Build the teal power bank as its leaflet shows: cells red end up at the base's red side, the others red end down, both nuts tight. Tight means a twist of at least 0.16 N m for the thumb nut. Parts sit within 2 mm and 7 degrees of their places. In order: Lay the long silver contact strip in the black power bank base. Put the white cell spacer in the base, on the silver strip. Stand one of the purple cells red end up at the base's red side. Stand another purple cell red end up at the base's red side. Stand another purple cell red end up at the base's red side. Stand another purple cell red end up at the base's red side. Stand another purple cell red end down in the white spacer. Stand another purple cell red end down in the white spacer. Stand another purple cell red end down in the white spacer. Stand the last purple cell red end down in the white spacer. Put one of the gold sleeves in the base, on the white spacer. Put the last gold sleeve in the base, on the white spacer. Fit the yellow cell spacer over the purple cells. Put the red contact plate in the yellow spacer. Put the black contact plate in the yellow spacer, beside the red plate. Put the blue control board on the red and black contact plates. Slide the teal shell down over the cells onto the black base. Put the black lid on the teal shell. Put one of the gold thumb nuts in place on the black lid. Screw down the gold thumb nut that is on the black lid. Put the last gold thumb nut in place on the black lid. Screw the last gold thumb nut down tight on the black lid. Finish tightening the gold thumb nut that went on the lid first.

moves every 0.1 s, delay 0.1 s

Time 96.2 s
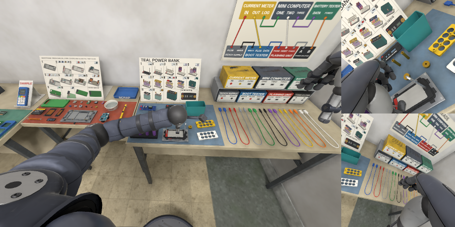C545 R578546305500600500534500594096t515488623i521606624m504606625r487607622l472604602e630532239 L510633356496600501494500400031t516485609i516420610m506457574r490460566l479461560e432601319

L549497500500493501500
L553511500500493502500
L551519500500493502500
L549523500500493501500e553498491
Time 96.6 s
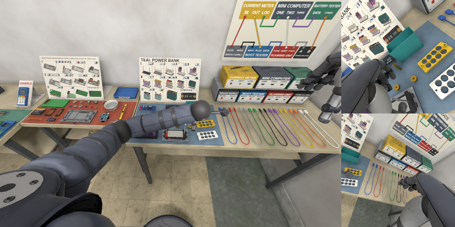C545 R578546305500600500534500594096t515488623i521606624m504606625r487607622l472604602e630532239 L529630356494600500503500400034t516487610i515419611m506457574r490460566l479461560e454600321

L547527500501493500500e550497488
L541530500501495500500e544497487
L532532500501497500500e535493491
L519526500501498500500e521491496
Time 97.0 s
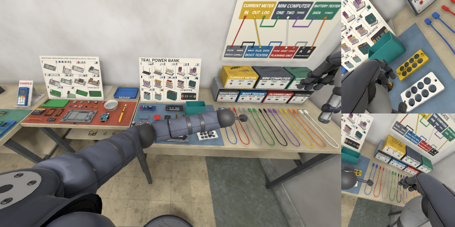C545 R578546305500600500534500594096t515488623i521606624m504606625r487607622l472604602e630532239 L549641356492600499513500401034t516487610i515419611m506457574r490460566l479461560e476599316

L508518501e509493500
L501510501e502497501
hold
hold
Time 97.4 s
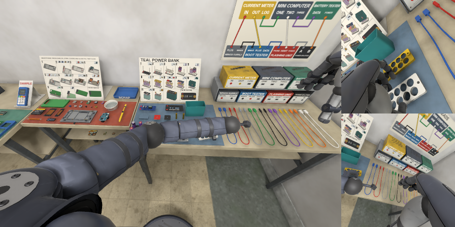C545 R578546305500600500534500594096t515488623i521606624m504606625r487607622l472604602e630532239 L554649357492600499514500401034t516487610i515419611m506457574r490460566l479461560e482596315

hold
L500505500
L500509500e501499501
L499512500e501498502
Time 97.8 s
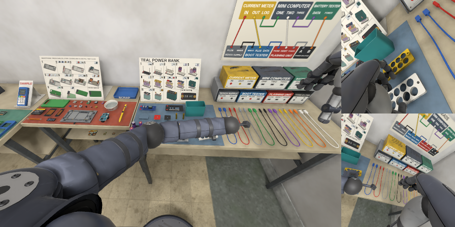C545 R578546305500600500534500594096t515488623i521606624m504606625r487607622l472604602e630532239 L554650357492600499514501401034t516487610i515419611m506457574r490460566l479461560e482596315

L499511501e501498501
L499510500e501498501
L500507499e501497501
L500503500
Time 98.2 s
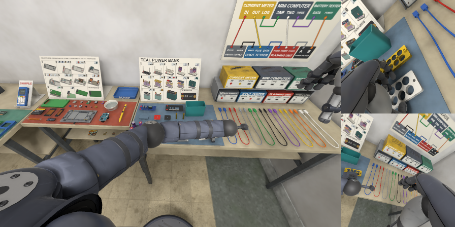C545 R578546305500600500534500594096t515488623i521606624m504606625r487607622l472604602e630532239 L554655357492600499514500401034t516487610i515419611m506457574r490460566l479461560e482595316

L500501500
hold
Lt500496497i501504497
Lt500495497i501505497
Lt501495497
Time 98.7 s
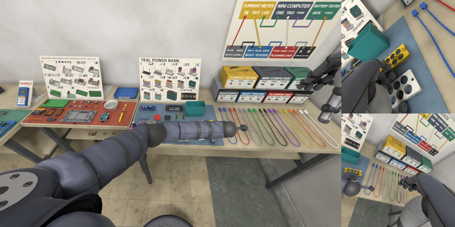C545 R578546305500600500534500594096t515488623i521606624m504606625r487607622l472604602e630532239 L554656357492600499514501401031t516485608i516421609m506457574r490460566l479461560e482595316

Lt501496499i501504499
Lt500498499i500502499
Lt500496499i501505499m500500498r500500498l500500498
Lm500500497r500500497
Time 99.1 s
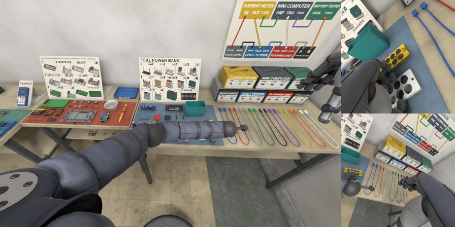C545 R578546305500600500534500594096t515488623i521606624m504606625r487607622l472604602e630532239 L554656357492600499514501401027t516482606i516424607m506457574r490460566l479461560e482595316

Lt500495499m500500497l501500497
Li501506499m500500497r500500497
Lt500494499i501507498m500500497r500500497l501499497
Lt500493499i501508498m500500497
L500499500t500492498m500500497r500500497l500500498
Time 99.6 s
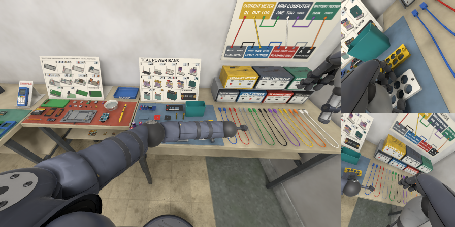C545 R578546305500600500534500594096t515488623i521606624m504606625r487607622l472604602e630532239 L554656357492600499514501401026t516482607i516424608m506456569r490460561l479460556e482595316

L500491500i501509498m500500497l500500498e499493505
L500481500t500491498m500500497r500499497l500500498e498484511
L499466501e496473517
L496455500i501509497m500499498r500499498l500499498e493471518
